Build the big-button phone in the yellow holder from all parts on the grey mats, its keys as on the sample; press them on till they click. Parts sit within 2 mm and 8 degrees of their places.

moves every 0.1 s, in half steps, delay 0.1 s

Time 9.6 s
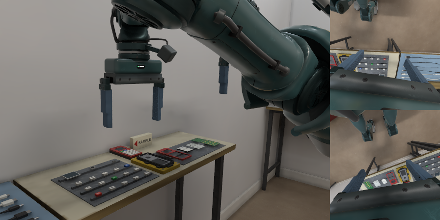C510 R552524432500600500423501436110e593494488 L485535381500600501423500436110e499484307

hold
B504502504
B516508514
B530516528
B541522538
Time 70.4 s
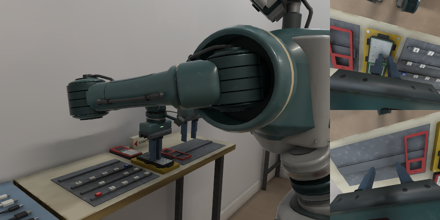C510 R526578498500600500436500423055e597517522 L493582455499600500436500423014e459524388

L500510500
L500504500
L500500500
hold
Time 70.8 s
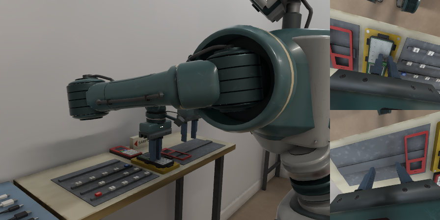C510 R526579498501600500436500423055e597518522 L493582455499600500436500423014e459524388

hold
L500500500500500500514
L500500500500500500507
hold
hold
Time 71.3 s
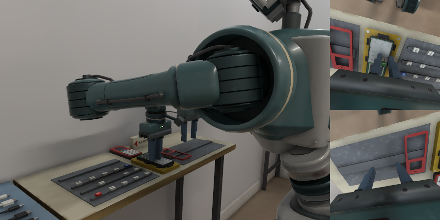C510 R526579498501600500436500423055e597517522 L493582455499600500436500423021e459524388

L500494500
L500482500
L493480488
L484490468
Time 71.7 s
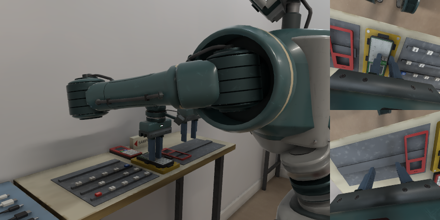C510 R526579498501600500436500423055e597517522 L493580455500600500436500423021e459523387

L474500446
L465504430
L459504420e476494408
L458504414e481488405
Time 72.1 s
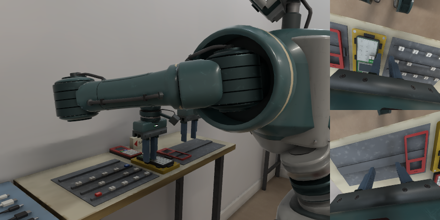C510 R526579498500600500436500423055e597517522 L487580442499600501436500423021e454523372

L458504414
L458504414
L463506422
L469512437
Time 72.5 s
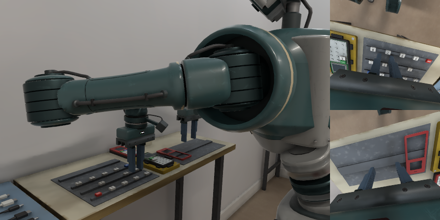C510 R526579498501600500436500423055e597517522 L478581424500600501436500423021e452521351

L479518459
L489524481
L497520495
L500510500
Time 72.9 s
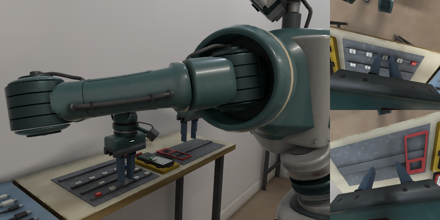C510 R526579498501600500436500423055e597517522 L474585416500600500436500423021e453522345

hold
hold
L500500500
L500500500500500500489
hold
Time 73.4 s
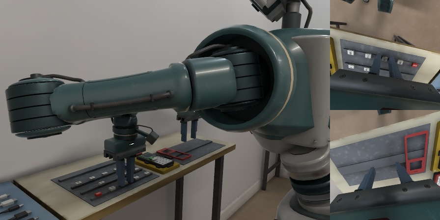C510 R526579498501600500436500423055e597517522 L474585416500600500436500423021e453522345

hold
hold
L501488502
L504466507500500500496
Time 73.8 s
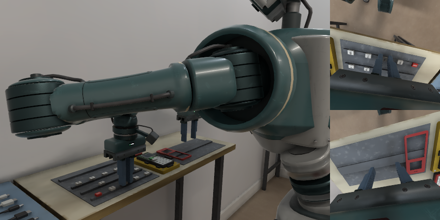C510 R526579498501600500436500423055e597517522 L474585416500600500436500423014e453522345

L515460526502500499505
L531472554e494490566
L542486575
L549496583
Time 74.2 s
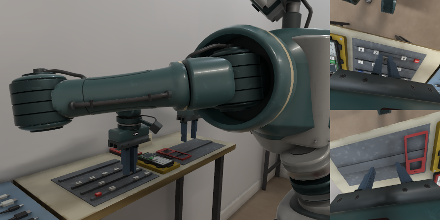C510 R526578498501600500436500423055e597517522 L479579424500600501436501423014e452520357

L549500583500500500500
L550500584
L548500581
L544500574e523500581
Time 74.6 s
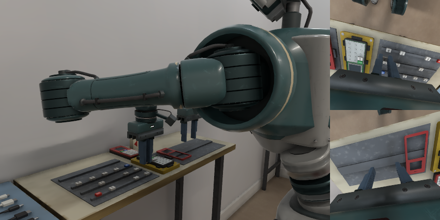C510 R526579498501600500436500423055e597517522 L489578442500600500436500423014e455522378

L534504556
L519510533
L509514516
hold
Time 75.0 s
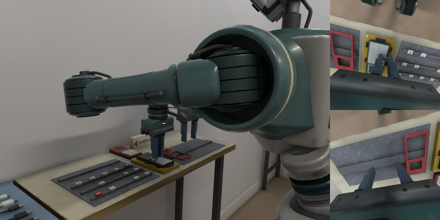C510 R526579498501600500436500423055e597517522 L495580453500600500436500423014e459523387

hold
hold
L500504500
L500510500
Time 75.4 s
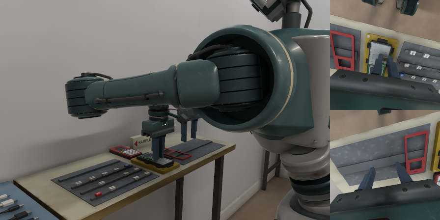C510 R526579498500600500436500423055e597517522 L495581453500600500436500423014e459523387

L500514500
L499514498
L500512500
L500516500
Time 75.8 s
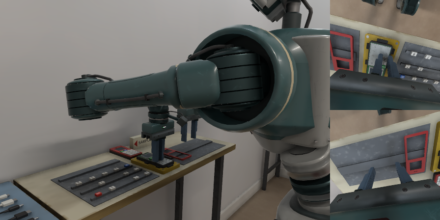C510 R526578498500600500436500423055e597517522 L495582453500600501436500423014e459524387

hold
L500514500
L500508500
L500502500
L500500500
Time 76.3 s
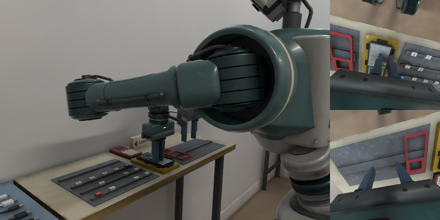C510 R526579498501600500436500423055e597517522 L495582453500600501436500423014e459524387

hold
hold
L500500500500500500514
L500500500500500500507
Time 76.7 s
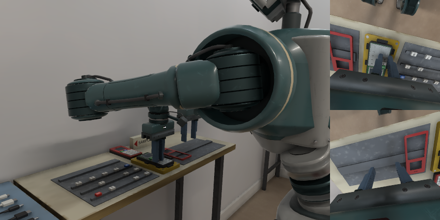C510 R526579498501600500436500423055e597517522 L495582453500600500436500423019e459524387

hold
hold
L500494500
L500482500
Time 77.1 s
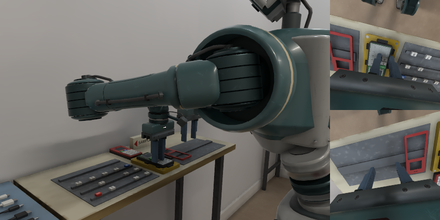C510 R526579498501600500436500423055e597517522 L495582453500600500436500423021e459524387

L494480490
L485490469
L472502447
L463506431
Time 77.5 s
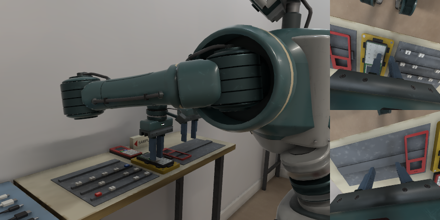C510 R526579498500600500436500423055e597517522 L492580447500600501436500423021e456523381

L460506421e478488416
L458504418e482490407
L462506425e489492416
L470514439e496498431
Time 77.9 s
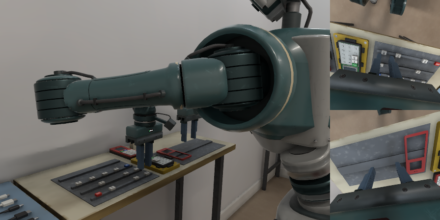C510 R526579498500600500436500423055e597517522 L484581430500600501436501423021e452522362

L480520461e499504454
L492524482
L498520497
hold
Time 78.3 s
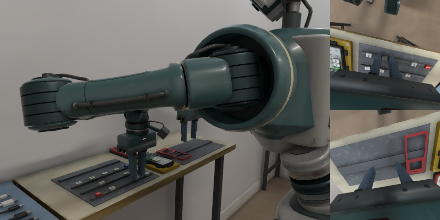C510 R526579498501600500436500423055e597517522 L481585425500600501436501423021e452523356

hold
L500500500
hold
L500500500500500500489
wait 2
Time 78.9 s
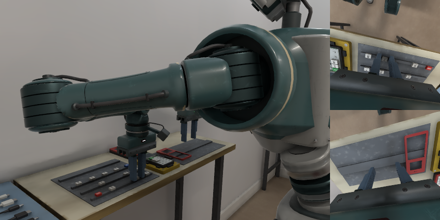C510 R526579498501600500436500423055e597517522 L481586425500600500436500423014e453523356

hold
L501488502
L503468505500500500496
L514460524500500500505
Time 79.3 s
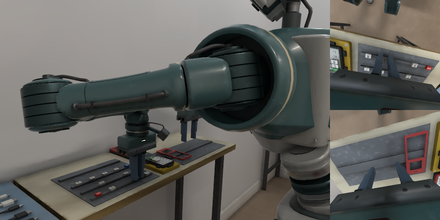C510 R526579498501600500436500423055e597517522 L482584425500600500436500423014e452522356

L531470551
L545486571
L552496579
L551500577
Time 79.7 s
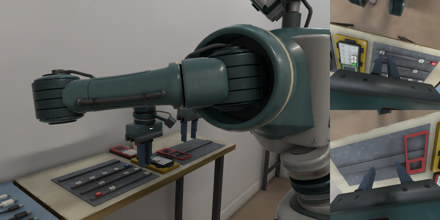C510 R526579498501600500436500423055e597517522 L490578439500600500436500423014e454522373

L547500570e523500581
L534504552
L520512532
L510514513
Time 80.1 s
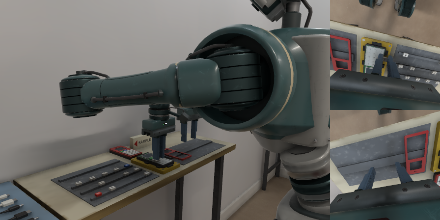C510 R526579498501600500436500423055e597517522 L497579450500600500436500423014e458523386

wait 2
L500500500
hold
L500502500
L500508500
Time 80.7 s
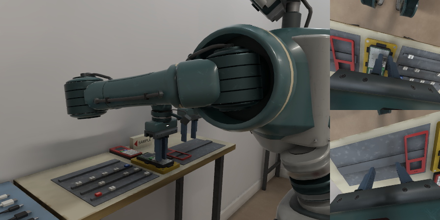C510 R526579498501600500436500423055e597517522 L498580451500600500436500423014e458523387

L500512500
L500512500
L500512500
L500514500
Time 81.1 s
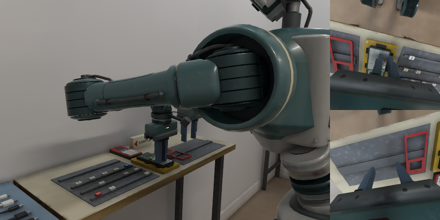C510 R526579498501600500436500423055e597517522 L498582451500600500436500423014e459524387

L500516500
hold
L500510500
L500504500
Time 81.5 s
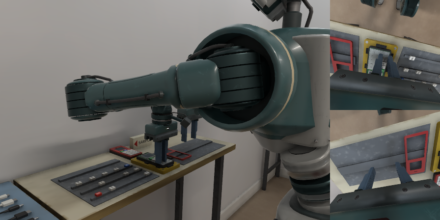C510 R526579498500600500436500423055e597517522 L498583451500600501436500423014e459525387

L500500500
hold
L500500500
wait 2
L500500500500500500515
L500500500500500500507
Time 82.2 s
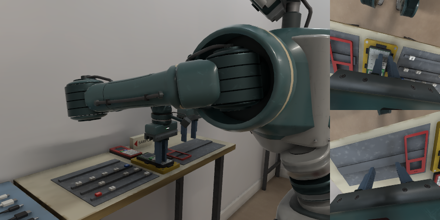C510 R526579498501600500436500423055e597517522 L498583451500600500436500423014e459525387

hold
hold
L500494500
L500482500
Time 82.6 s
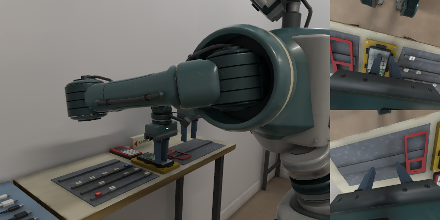C510 R526579498501600500436500423055e597517522 L498583451500600500436500423021e459524387

L490480494
L471492485
L450502473
L434506464
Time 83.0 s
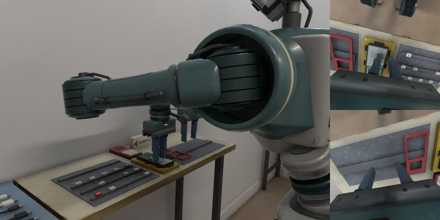C510 R526579498500600500436500423055e597517522 L494580448500600500436500423021e456523382

L433510462
L443516468e487496448
L460520479
L481524490
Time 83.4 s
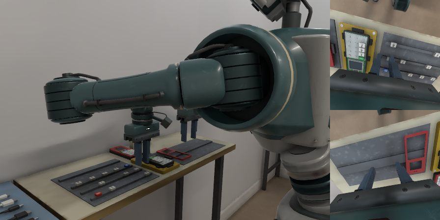C510 R526579498501600500436500423055e597517522 L481582441500600501436501423021e454523371

L496520498
L500510500
hold
hold
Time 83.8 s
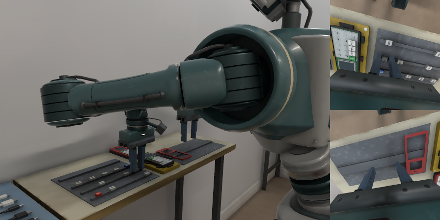C510 R526579498501600500436500423055e597517522 L479585441500600500436500423021e454524370

L502500499500500500489
hold
L500500500
hold
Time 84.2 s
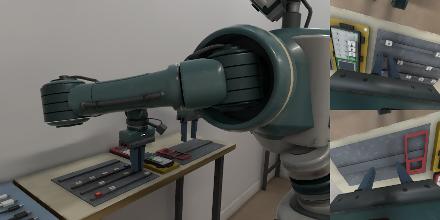C510 R526579498501600500436500423055e597517522 L480585440500600500436500423014e454524370

L501496502
L506478503500500500496
L515458506500500500505
L542464518
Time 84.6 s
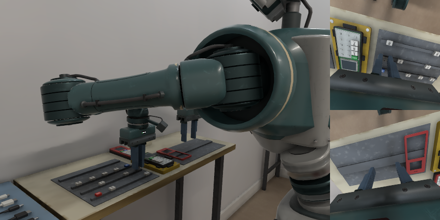C510 R526579498501600500436500423055e597517522 L481581441500600501436500423014e454522371

L571480529
L582494532
L574498529e520502560
L552508519e515500542
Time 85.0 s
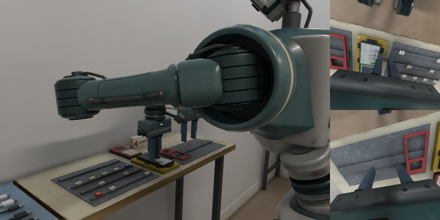C510 R526579498501600500436500423055e597517522 L496579447500600500436500423014e457523384

L529514511e508502523
Le505506509
hold
L500502500
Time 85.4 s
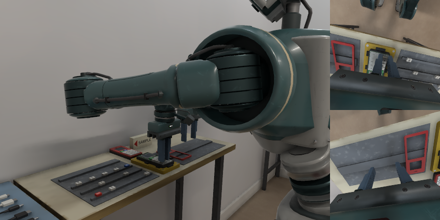C510 R526579498501600500436500423055e597517522 L500580449500600500436500423014e458523387

L500502500
hold
L500504500
L502510499
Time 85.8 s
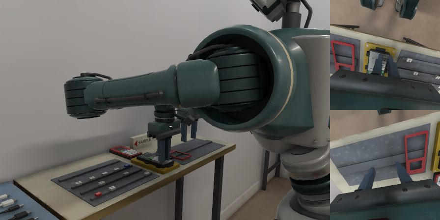C510 R526579498501600500436500423055e597517522 L500581449500600500436500423014e458523387

L502514499
L502514499
L500514500
L500516500
